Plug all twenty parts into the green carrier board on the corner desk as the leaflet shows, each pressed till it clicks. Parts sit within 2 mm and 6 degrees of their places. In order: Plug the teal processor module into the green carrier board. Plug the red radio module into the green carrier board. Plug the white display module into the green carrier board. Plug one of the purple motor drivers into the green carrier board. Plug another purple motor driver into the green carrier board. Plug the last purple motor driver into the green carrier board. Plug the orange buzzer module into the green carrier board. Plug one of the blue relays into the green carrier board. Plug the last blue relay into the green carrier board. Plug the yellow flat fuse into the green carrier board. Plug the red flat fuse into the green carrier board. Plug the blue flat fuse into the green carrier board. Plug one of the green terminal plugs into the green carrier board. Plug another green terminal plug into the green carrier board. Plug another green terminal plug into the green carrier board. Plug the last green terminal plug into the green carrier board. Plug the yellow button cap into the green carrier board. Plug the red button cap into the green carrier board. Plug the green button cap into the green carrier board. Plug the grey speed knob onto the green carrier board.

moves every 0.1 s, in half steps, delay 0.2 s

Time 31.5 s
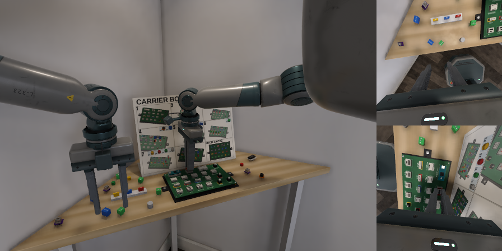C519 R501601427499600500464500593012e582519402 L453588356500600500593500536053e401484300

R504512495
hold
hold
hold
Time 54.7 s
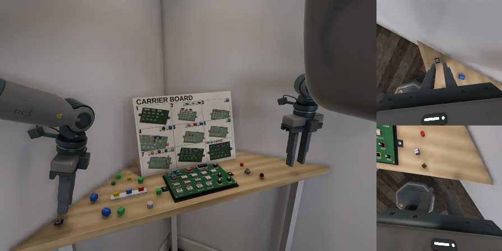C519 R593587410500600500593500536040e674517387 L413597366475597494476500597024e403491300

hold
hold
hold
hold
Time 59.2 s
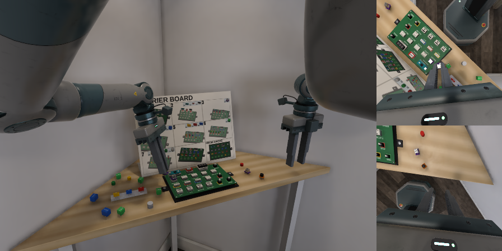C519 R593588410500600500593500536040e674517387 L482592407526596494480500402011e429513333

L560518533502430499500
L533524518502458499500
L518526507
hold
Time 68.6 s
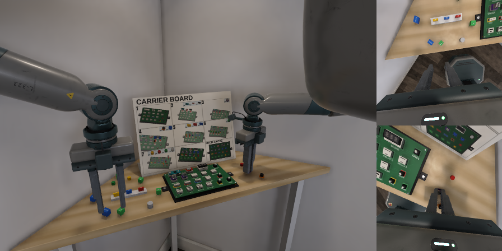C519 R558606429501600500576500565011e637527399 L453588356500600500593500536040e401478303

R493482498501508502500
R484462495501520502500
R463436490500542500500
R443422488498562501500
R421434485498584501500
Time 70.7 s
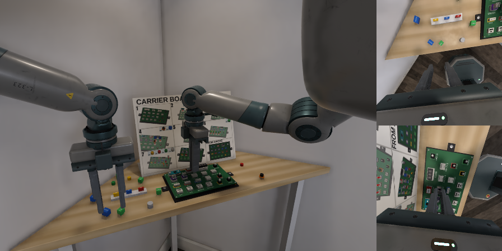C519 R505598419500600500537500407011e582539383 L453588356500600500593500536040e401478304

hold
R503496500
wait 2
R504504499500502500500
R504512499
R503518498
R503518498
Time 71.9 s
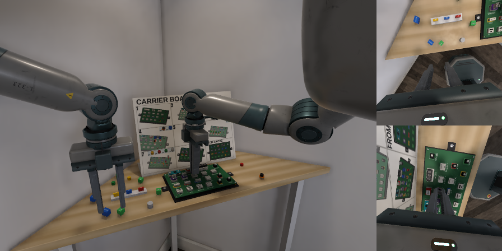C519 R506601419500600500536500407011e583539382 L452588356500600500593500536040e401478303

R502510496
R496510495
R499514496
R504514495
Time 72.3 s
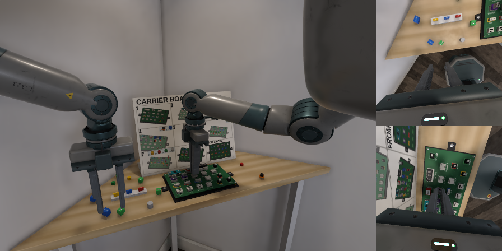C519 R506601419500600500536500407011e583539382 L453588356500600500593500536040e401478304

R506508495
hold
hold
hold
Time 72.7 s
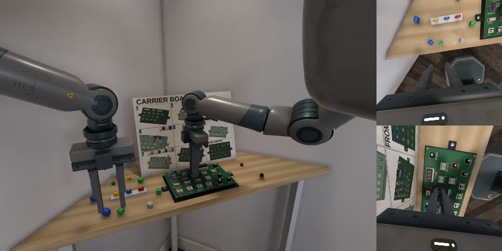C519 R505602419499600501536501407011e582540381 L453588356500600500593500536040e401478304

R505502496
R506498498497500500510
R506496498497500500508
R504496499500500500500
hold
R502494499
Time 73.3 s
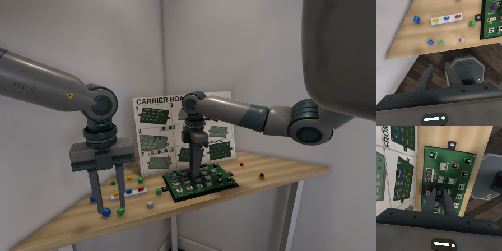C519 R506602419500600500536500407020e583540381 L452588356500600500593500536040e401478304

R503482498
R507466500500498500500
R520460500500492500500
R541464502500484500500e538498521
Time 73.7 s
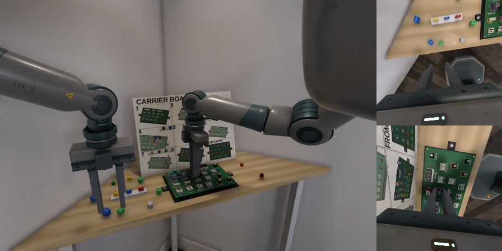C519 R506601419500600500536500407019e583540381 L453588356500600500593500536040e401478303

R573478500500472500500e570506523
R601488501500464500511e597510522
R626496501497456500500e620512520
R640498502497452500500e634506519
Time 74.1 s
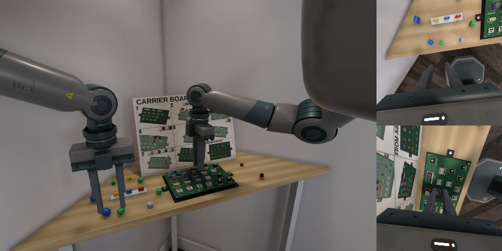C519 R511595419500600501543501410019e589540384 L452588356500600500593500536040e401478303

R648500501499448498500
R651500501499448498500
R651500501499448498500
R650500502499448498500
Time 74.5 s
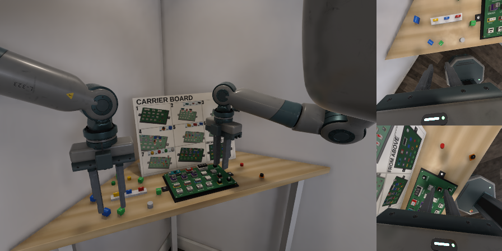C519 R533595420500600500565500424030e611542387 L453588356500600500593500536040e401478303

R635508503500452500500
R617518502500458500500e612472496
R586526501497468500500e581478494
R557526499499478498500e550484497
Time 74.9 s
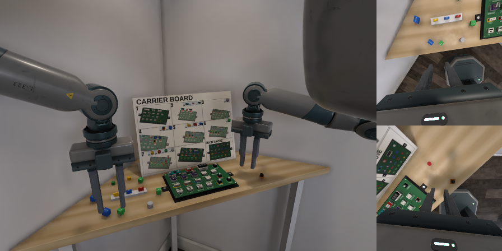C519 R558595421500600501585500447030e635539387 L453588356500600500593500536040e401478303

R529518498
R513508498500496500500
hold
hold
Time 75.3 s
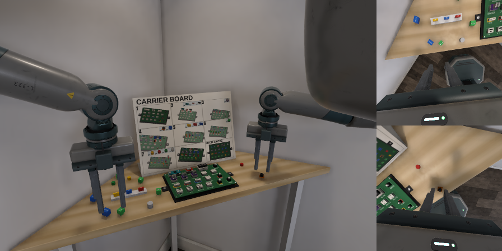C519 R569600421500600500592500461030e647536386 L453588356500600500593500536040e401478303

hold
R502502499
R502506499
R502518499500502500500
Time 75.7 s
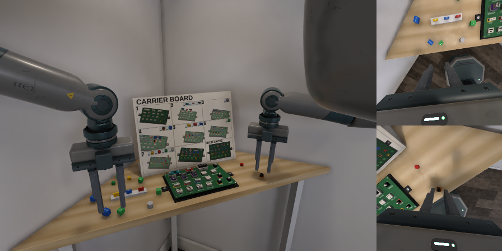C519 R570600421500600500592500461030e647536386 L453588356500600500593500536040e401478303

R502530499
R502534499
R502532499500502500500
hold
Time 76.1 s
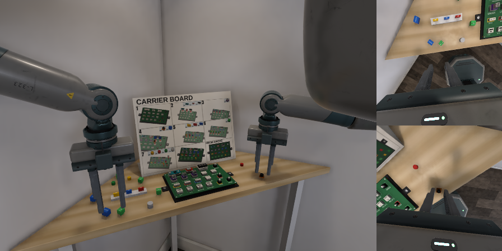C519 R570604421500600500592500461030e647537385 L453588356500600500593500536040e401478303

hold
hold
R500500497
R500500497501500502470
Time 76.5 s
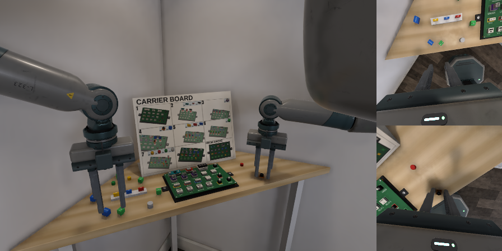C519 R570607421500600500592500460030e646538384 L453588356500600500593500536040e401478303

hold
R502498499
hold
hold
hold
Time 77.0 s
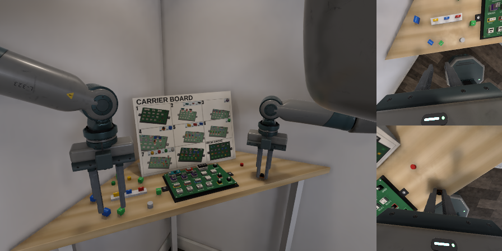C519 R570607421500600500592500460017e647538384 L453588356500600500593500536040e401478303

R494482499500490500500 L508498507
R486462498500478500500 L515500516
R469432496500454500500 L528502537
R454408495500432500500 L541506557
R437392493499410498500 L556512581
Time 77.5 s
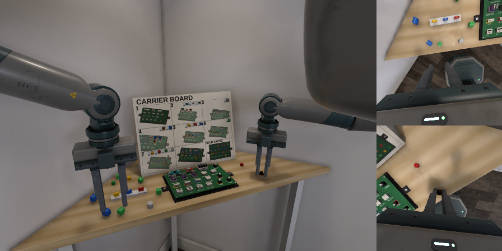C519 R568604421500600500594500467017e646537385 L454588358500600500593500536040e401478305

R424386489499396498500 L566522598
R415386487499388498500 L574528605
R412386486500384500500e426416588 L575532606
R410392487498384501500e425402589 L568532594
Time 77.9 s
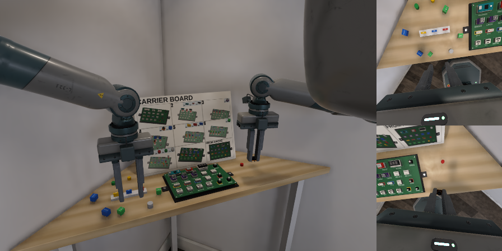C519 R557586419500600500598500518017e640531395 L463591372500600500593500536040e407482318

R413404488498384501500e422404579 L559532581
R413432488497384500500 L543524560
R412458486500384500500 L530518540
R410480487500384500500 L516510521
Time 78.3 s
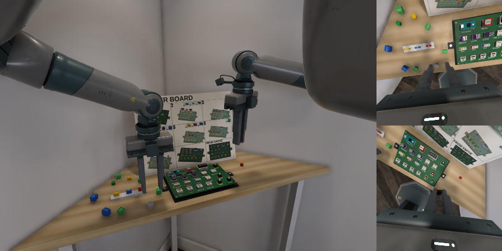C519 R542569418500600500565500576017e628516409 L473596388500600500593500536040e418488335

R412492486501386502500
R420496487501394502500
R433498491501406502500
R452498493501428502500
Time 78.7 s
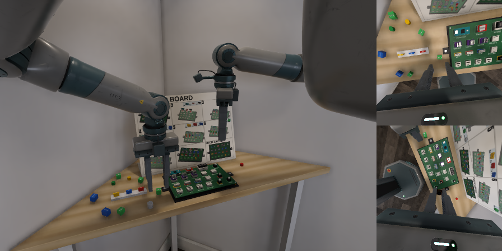C519 R527566416501600500503500600017e613508414 L476598392500600500593500536040e422491340

R469498496500450500500
R485498496
R495498496500488500500
hold
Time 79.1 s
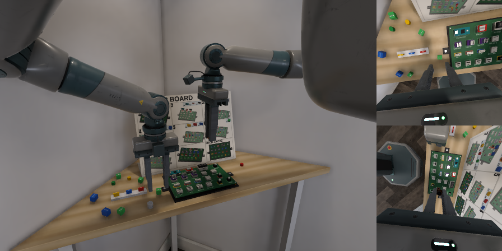C519 R519566415500600500463500593017e604504416 L476598392500600500593500536040e422491340

R502498499
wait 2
R502506499 L496480491
R502516499 L489462478
R503544498500502500500 L474442459e464460469
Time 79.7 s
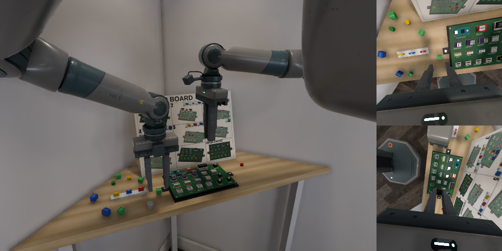C519 R518566415500600500460500592017e603504416 L476598392500600500593500536040e422491340

R502570496 L461438439e450452450
R502594496501504502500 L447450417
R500604497501504502500 L438472401
R500608497501504502500 L432488393
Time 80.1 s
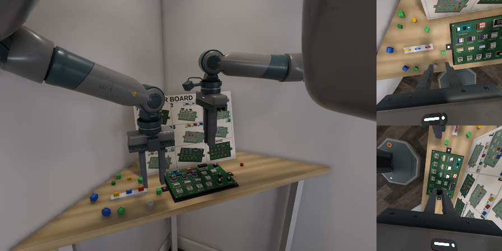C519 R518572415501600499461501592017e603507414 L472591386500600501593500536040e416485335

R500604500 L431498392
R503586500501502502500 L437500400
R503564500501502502500 L445498414
R502536499 L462498436
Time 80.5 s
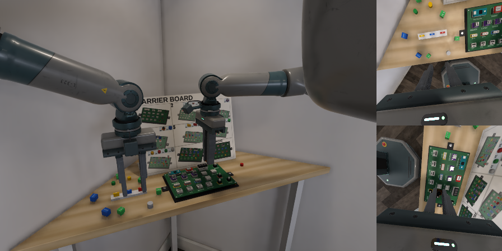C519 R518590414501600500463501593017e603515410 L461587370500600501593500536040e406481318

L475498456
hold
L496498491
hold
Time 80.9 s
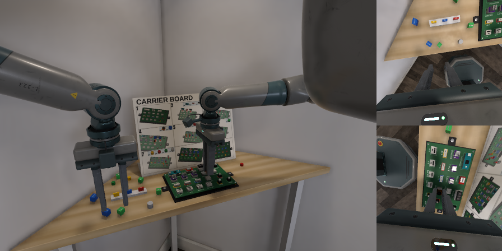C519 R518599414500600500464500593017e602519407 L453588357500600501593500536040e401479304

hold
R504504499
R504512499
R504518499
R503518498
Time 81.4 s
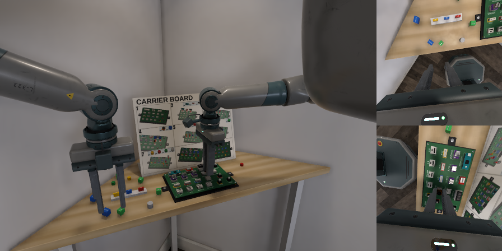C519 R518599415500600500464500593017e602519407 L453588356500600500593500536040e401479303

R507514500
R510510500
R510508500
R506508498
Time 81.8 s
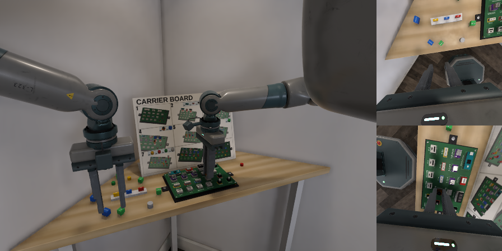C519 R518602414500600500464500593017e602520406 L453588356500600500593500536040e401479303

R500510497
R496510495
R499512496
R504514495 L502498499
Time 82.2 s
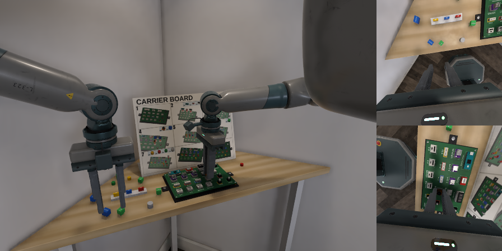C519 R518602414499600500464500593017e602520406 L453588356500600500593500536040e401479303

R505512496
hold
hold
hold
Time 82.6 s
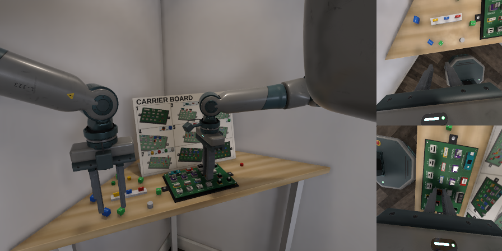C519 R518603414500600500464500593017e602521406 L453588356500600500593500536040e401479303

R506500498
R504496499500500500510
R504496499500500500508
hold
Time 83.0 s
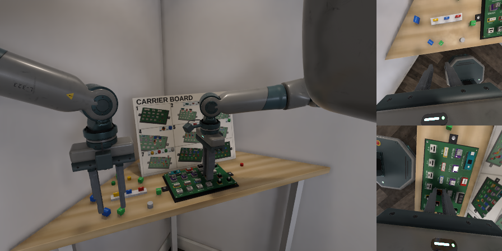C519 R518603414500600500464500593017e602521406 L453588356500600500593500536040e401479303

hold
R502494499 L502498499500498500492
R502480499 L495498506500492500500
R503462500e498478514 L488498517500482500500
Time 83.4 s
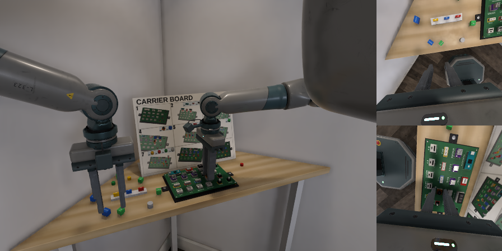C519 R518603414500600500464500593025e602521406 L453588356500600500593500536040e401479303

R513434500500506500500 L471502534501466502500
R526418498499516498500 L455506554501448502500
R554426495500534500500 L438518574502432503500e509512526
R581448494500550500507 L425526589504420502500e514514539
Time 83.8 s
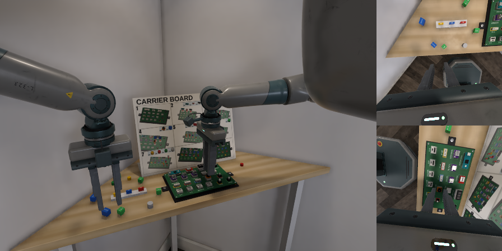C519 R519596414500600500466500594025e603518408 L449588360500600500588500547032e401479303

R614474492499568498500 L418534597504414505500
R636490491497580500513 L417536600504412505500
R650498490497588500500 L425538589504416505500
R656500488499590498500 L433536578504426505500
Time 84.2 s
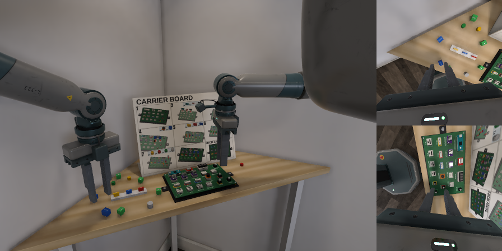C519 R532587414500600501495499600040e615517409 L436593375498600501558500582032e403481309

R659500488499590498500 L452530556504444505500
R658498486499590498500 L469520538502462503500
R657500489500590500500e645488446 L484512519502480503500
R653500487500588500500
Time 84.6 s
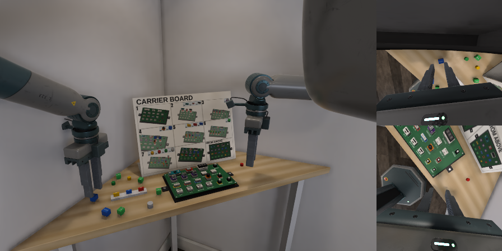C519 R558587412500600500546500589040e640520404 L426599387496600500520500598032e407486317

R640500490500582500500
R618498491499572498500
R588498494499554498500
R556498495499538498500
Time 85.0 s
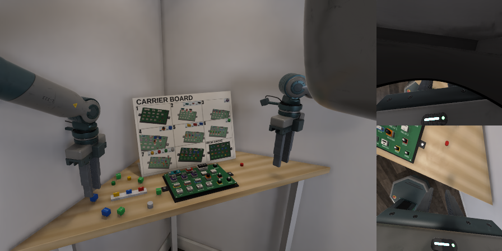C519 R583587411499600500583500556040e664517394 L424600389495600501515500599032e408488319

R530500497
hold
R504498499500502500500
hold
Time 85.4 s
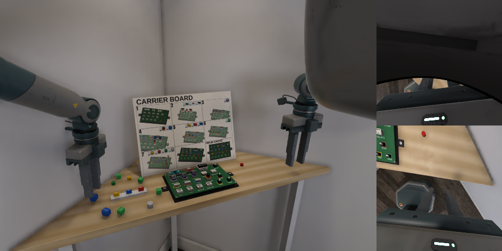C519 R593587410500600500593500537040e675515389 L424600389495600501515500599032e408488319

R500498497
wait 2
L499500498
L499508498
L500522497
L502530499
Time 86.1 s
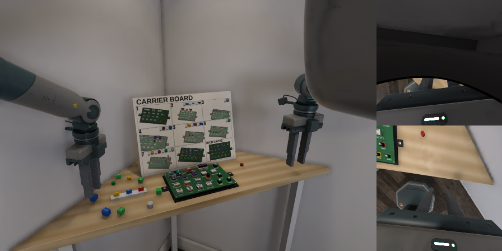C519 R593587410500600500593500536040e675514388 L424600389495600501515500599032e408488319

L502530499
L502522499
hold
hold
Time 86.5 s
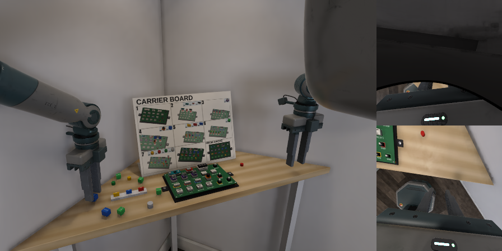C519 R593587410500600500593500536040e675514388 L424605389495600501515500599032e410490320

hold
L500498497500500500468
hold
hold
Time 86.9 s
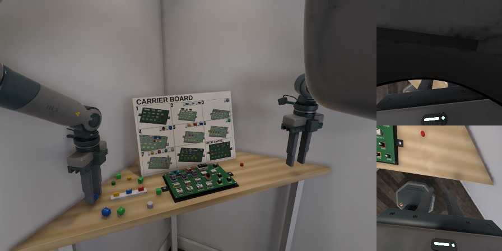C519 R593587410500600500593500536040e675514388 L424606389495600501515500599032e410491320

hold
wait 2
L506482501500502500500
L514462505500504500500
L537436512500512500500
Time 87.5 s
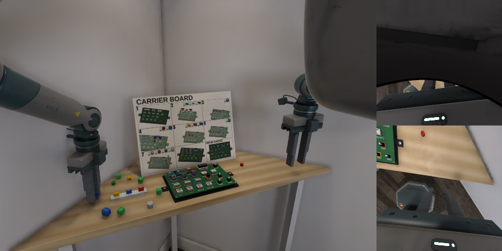C519 R593587410500600500593500536040e675514388 L424606389495600501515500599019e410491320

R502498499 L563422520500522500500
L597434532500534500500
L625456543500542500500e533486570
L649480551499548498500
